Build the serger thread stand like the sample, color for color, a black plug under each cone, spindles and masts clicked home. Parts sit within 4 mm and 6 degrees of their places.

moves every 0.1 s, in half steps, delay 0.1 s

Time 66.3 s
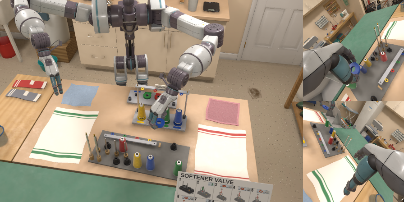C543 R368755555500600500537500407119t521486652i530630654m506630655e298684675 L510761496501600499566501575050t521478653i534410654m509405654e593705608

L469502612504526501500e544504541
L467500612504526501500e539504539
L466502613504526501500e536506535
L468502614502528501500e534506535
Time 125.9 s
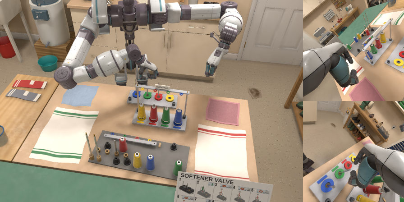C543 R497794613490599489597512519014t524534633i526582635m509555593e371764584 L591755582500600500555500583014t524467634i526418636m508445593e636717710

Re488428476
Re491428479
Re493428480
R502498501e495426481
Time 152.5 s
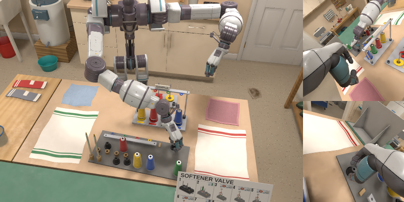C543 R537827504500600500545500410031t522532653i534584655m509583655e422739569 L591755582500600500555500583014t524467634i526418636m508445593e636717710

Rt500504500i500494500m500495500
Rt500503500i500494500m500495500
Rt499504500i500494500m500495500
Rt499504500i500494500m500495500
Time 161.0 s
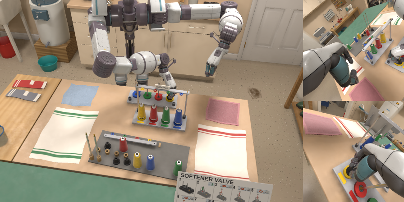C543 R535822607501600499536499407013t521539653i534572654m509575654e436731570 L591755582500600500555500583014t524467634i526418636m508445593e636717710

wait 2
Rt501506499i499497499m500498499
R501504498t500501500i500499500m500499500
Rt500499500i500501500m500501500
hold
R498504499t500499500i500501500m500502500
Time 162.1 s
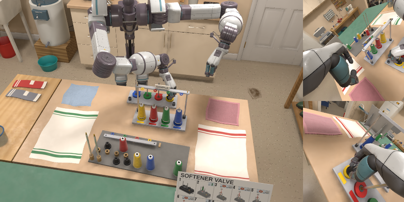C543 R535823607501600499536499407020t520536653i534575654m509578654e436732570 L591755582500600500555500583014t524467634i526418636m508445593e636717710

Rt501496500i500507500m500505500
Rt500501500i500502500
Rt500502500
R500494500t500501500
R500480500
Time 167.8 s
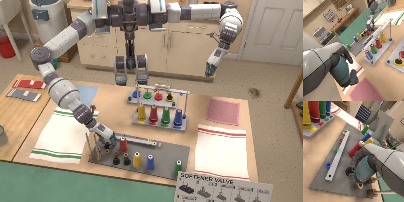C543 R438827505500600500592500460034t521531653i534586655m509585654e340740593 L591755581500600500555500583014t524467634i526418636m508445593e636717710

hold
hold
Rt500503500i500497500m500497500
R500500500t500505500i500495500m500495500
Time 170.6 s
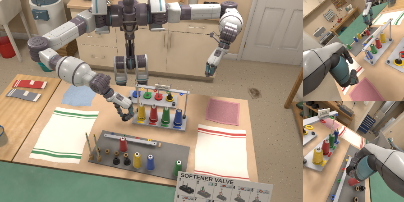C543 R466783525500600499595500470013t521541653i534575655m509574654e343719589 L591755582500600500555500583014t524467634i526418636m508445593e636717710

R567432559503492499500
R566434560503492499500
R565436564500492500500
R565440569500490500500e534462483
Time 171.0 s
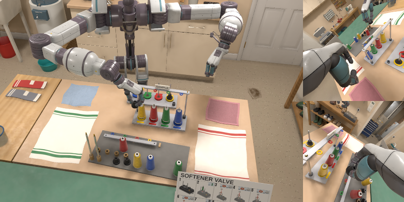C543 R482768540500600500597500476013t521541653i534575655m509574654e350710584 L591755582500600500555500583014t524467634i526418636m508445593e636717710

R566444573500490500500e534460485
R564448579503492499500e536464486
R558454583503492499500t502511497e534468485
R556460588500490500500e534470485
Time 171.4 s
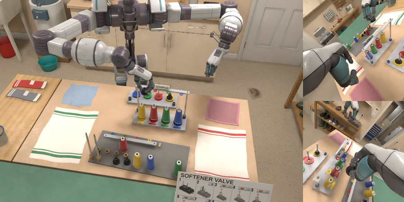C543 R493758553500600500598500482013t521541653i534575655m509574654e356704582 L591755582500600500555500583014t524467634i526418636m508445593e636717710

R551470593500490500500e535472488
R547474598501492498500e534472490
R542484602503492499500e532476491
R537500607502490501500e535484488
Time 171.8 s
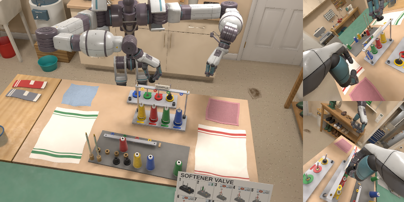C543 R505752576500600500599500489013t522541653i534575655m509574654e364696579 L591755582500600500555500583014t524467634i526418636m508445593e636717710

R536504605500490500500e539484487
R534522604501492498500e542492486
R530540598503492499500e543504483
R528556588501490498500e546514482
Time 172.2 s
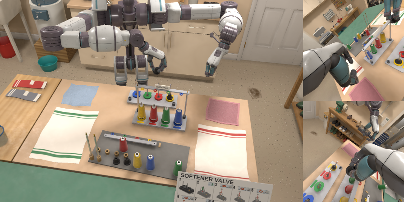C543 R512756597500600499600500495013t522541653i534575655m509574654e373694576 L591755582500600500555500583014t524467634i526418636m508445593e636717710

R523576573502492501500
R519592557502494501500
R513598539500494500500
R508602524501496498500
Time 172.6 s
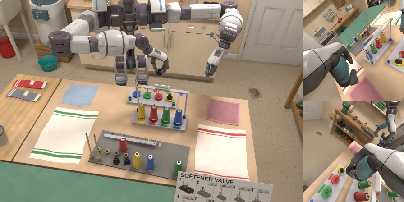C543 R516774609500600500600500500013t522541653i534575655m509574654e382704572 L591755582500600500555500583014t524467634i526418636m508445593e636717710

R502588512e512562492
R500564504
R499536502
hold
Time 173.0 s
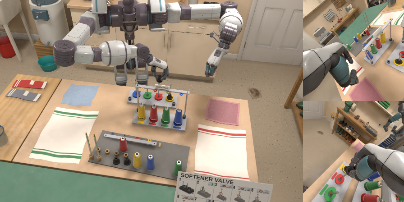C543 R516787611500600500600500501013t522541653i534575655m509574654e384712570 L591755581500600500555500583014t524467634i526418636m508445593e636717710

R500504500
hold
hold
R497504497496500500500
R495508496494500500500
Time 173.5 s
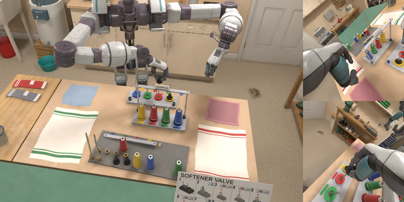C543 R516789611500600500600500501013t522541653i534575655m509574654e384714570 L591755582500600500555500583014t524467634i526418636m508445593e636717710

R494510498494500498500
R498510499
R500512500
R500516500i498493498
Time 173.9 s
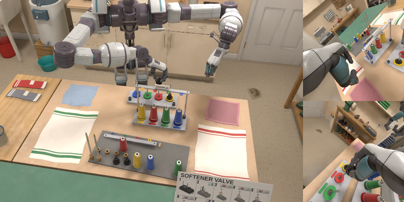C543 R515791610501600496600499501013t522541653i534575655m509574654e383716570 L591755582500600500555500583014t524467634i526418636m508445593e636717710

R500520500
R501522498
R500514500
hold
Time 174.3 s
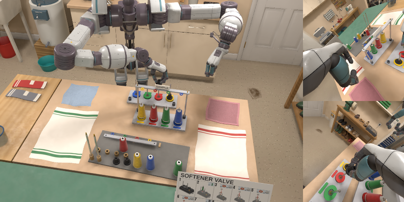C543 R515795610501600497600499501013t522541653i534575655m509573654e383720570 L591755582500600500555500583014t524467634i526418636m508445593e636717710

R501500498
hold
R501504498
R501516498
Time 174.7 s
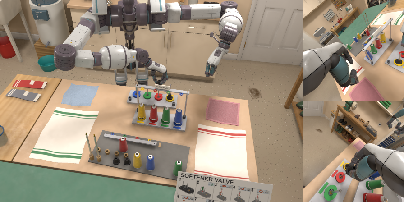C543 R515795610501600497600499501013t522541653i534575655m509573654e383720570 L591755582500600500555500583014t524467634i526418636m508445593e636717710

R500536500e506520500
R500568500
R503592499
R501604498
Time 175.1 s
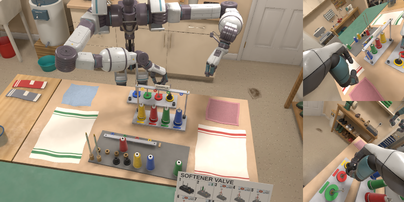C543 R515805611501600497600499501013t522540653i534575655m509573654e384729571 L591755582500600500555500583014t524467634i526418636m508445593e636717710

R500594500e506568507
R500570500e504548506
R502544501t500511497m500497498e504530506
R503520499e500516504
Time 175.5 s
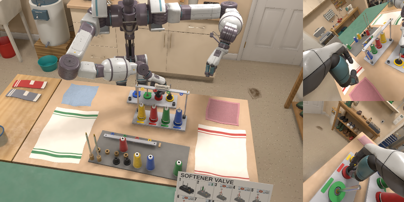C543 R515822610501600497600499501013t522540653i534574655m509573654e385740572 L591755582500600500555500583014t524467634i526418636m508445593e636717710

Re501506503
hold
hold
R501500498
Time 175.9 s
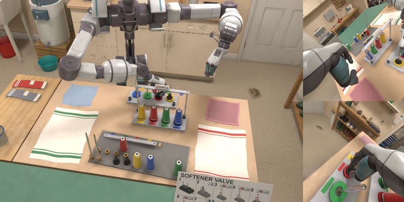C543 R516823610501600496600499501013t522540653i534574655m509573654e385740572 L591755582500600500555500583014t524467634i526418636m508445593e636717710

hold
hold
hold
R500500500
hold
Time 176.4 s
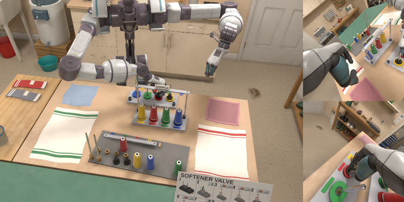C543 R515823610501600496600499501013t522540653i534574655m509573654e385740572 L591755582500600500555500583014t524467634i526418636m508445593e636717710

hold
hold
hold
Rt499511497m500497499
hold
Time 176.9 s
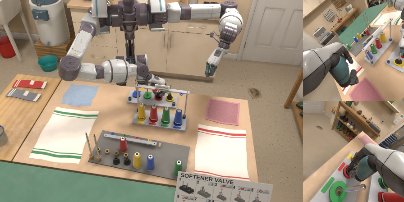C543 R515823611501600496600499501013t522540653i534574655m509573654e385740572 L591755582500600500555500583014t524467634i526418636m508445593e636717710

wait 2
Rt500506499i499496499m500498500
R501504498t500501500i500499500m500499500
Rt500499500i500501500m500501500
hold
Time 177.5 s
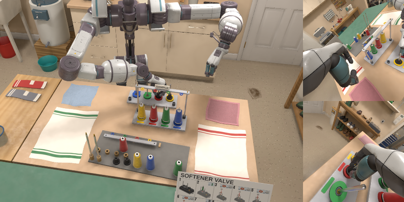C543 R515823611501600496600499501015t521539653i534575655m509574654e384740572 L591755582500600500555500583014t524467634i526418636m508445593e636717710

Rt500499500i500501500m500502500
Ri500501500m500502500
Rt500496500i500505500m500505500
Rt500492499i499510499m500509500
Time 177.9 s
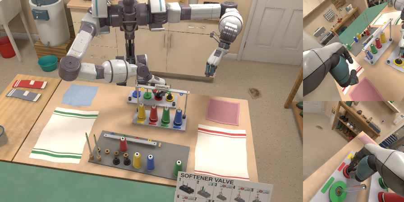C543 R516823610501600496600499501018t521537654i534576655m509576654e385740572 L591755582500600500555500583014t524467634i526418636m508445593e636717710

Rt500492499i499511499m500508500
Rt500496500i500505500
Rm500502500
hold
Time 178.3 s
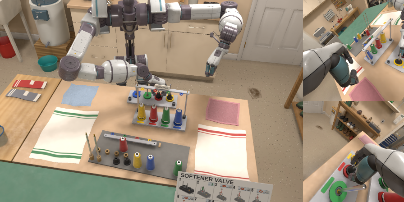C543 R516823610501600496600499501035t521530653i534586654m509584654e385740572 L591755582500600500555500583014t524467634i526418636m508445593e636717710

R500494500
R500480500
R500460500
R500440500
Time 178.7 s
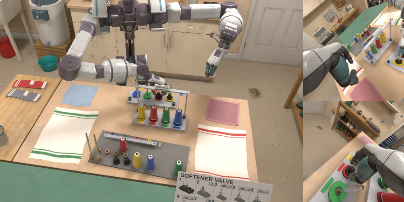C543 R516819610501600496600499501034t521530653i534586655m509585654e384738572 L591755582500600500555500583014t524467634i526418636m508445593e636717710

R500420500e501434492
R500402500
R501390498
R498386499
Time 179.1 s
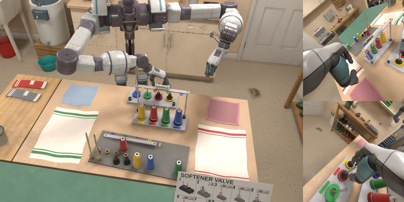C543 R516803610501600496600499501034t521530653i534586655m509585654e384727571 L591755582500600500555500583014t524467634i526418636m508445593e636717710

R494384493501506503500e490408503
R488386487501516503500e482410508
R482392476502524501500e471422514
R472404463502532501500e460436519
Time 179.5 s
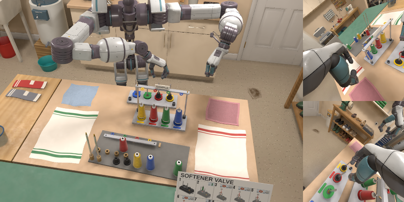C543 R513776608501600497600499491034t521530653i534586655m509585654e380705572 L591755582500600500555500583014t524467634i526418636m508445593e636717710

R463420451502538501500e453448522
R456438442500540500500e445458526
R453454434500540500500
R448470430501540503500
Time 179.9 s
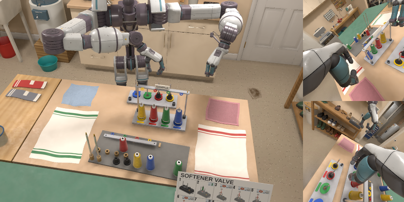C543 R506763598500600497594499467034t521530653i534586655m509585654e371698576 L591755582500600500555500583014t524467634i526418636m508445593e636717710

R447482428501540503500
R446492425499540502500
R444500424499542502500e453496522
R446504423499542502500e460498519
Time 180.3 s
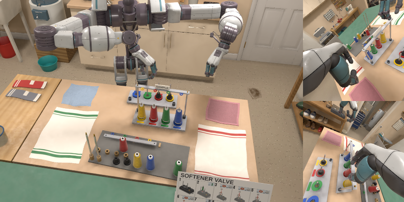C543 R493760581499600498578500438034t521530653i534586655m509585654e358696582 L591755582500600500555500583014t524467634i526418636m508445593e636717710

R449506422500540500500e467504517
R452512419500540500500e476508512
R455516418499540502500e484508509
R459520417499540502500e492510503
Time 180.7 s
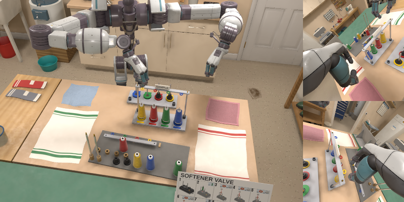C543 R484761567500600499560500420034t521530653i534586655m509585654e353697585 L591755582500600500555500583014t524467634i526418636m508445593e636717710

R464522417499540502500e498512499
R466528416499540502500e505516493
R471530416499540502500e511514489
R473534416499540502500e518516486
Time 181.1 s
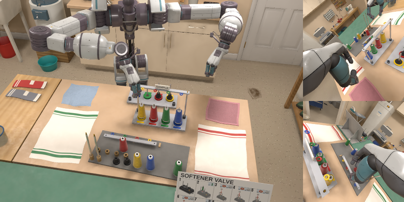C543 R475766547499600500531500405034t521530653i534586655m509585654e352700585 L591755582500600500555500583014t524467634i526418636m508445593e636717710

R477538416497540501500e524518484
R482538415498540499500e531518482
R485542417500540500500e537520478
R489546418499540502500e544524474
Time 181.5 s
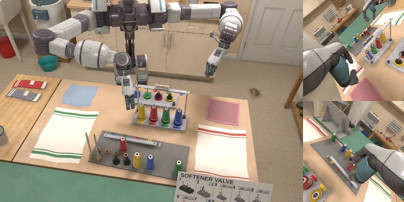C543 R471774530500600501503501400034t521530653i534586655m509585654e357704581 L591755582500600500555500583014t524467634i526418636m508445593e636717710

R494550418499540502500e550526472
R497552419497540501500e554526472
R497552419497540501500e558530471
R499552420497540501500e562532473
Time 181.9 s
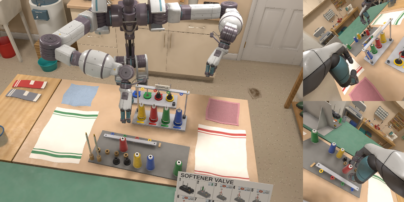C543 R469783513500600501474500403034t521530653i534586655m509585654e368710576 L591755582500600500555500583014t524467634i526418636m508445593e636717710

R499552420500540500500e568534475
R501556421500540500500e572536477
R500558418497540501500e575540478
R501566416497538501500e582546478
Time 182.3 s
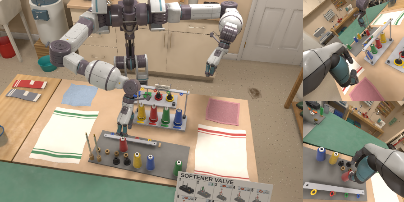C543 R469792499501600501450501413034t521530653i534585655m509585654e378715572 L591755582500600500555500583014t524467634i526418636m508445593e636717710

R501572415497534501500e582550483
R502578419497526501500e579552486
R501574436497516501500e566548491
R500560461497508501500e542536497
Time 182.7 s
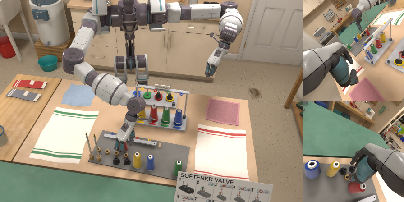C543 R468807482500600501432501427034t521530653i534586655m509585654e394724568 L591755581500600500555500583014t524467634i526418636m508445593e636717710

R501534481
R501518496
hold
hold
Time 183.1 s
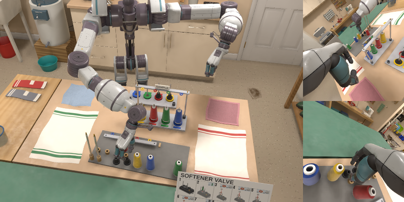C543 R468813478500600500431500428034t521530653i534585655m509585654e400730568 L591755582500600500555500583014t524467634i526418636m508445593e636717710

hold
hold
hold
R502500501
hold
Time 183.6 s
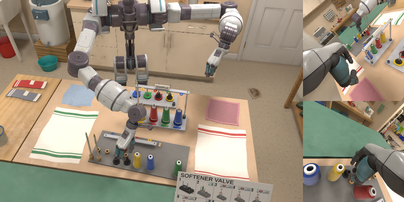C543 R468813478500600499431500428034t521530653i534585655m509585654e400730568 L591755582500600500555500583014t524467634i526418636m508445593e636717710

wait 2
R497514497
R494528493
R495552496503500499500
R498562499
